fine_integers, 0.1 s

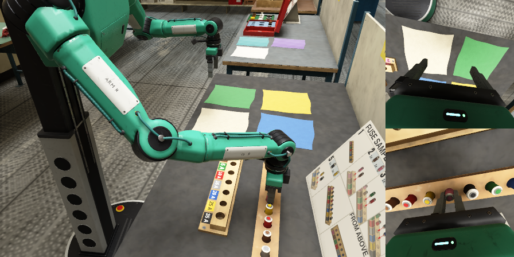R 656 -189 844, 0 0 -100, 15 99 0, 21. L 428 458 1022, 1 0 -100, 16 99 0, 110. Base. Camera 501 -901 1555, -11 84 -54, 99 12 -3
65650,-18893,84363,2410,31316,61,2050,42840,45834,102168,2506,31262,-10,11000,0,0,0

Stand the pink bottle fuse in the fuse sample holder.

65676,-18860,85167,2413,31320,52,1564,42856,45848,102154,2506,31263,-9,11000,0,0,0
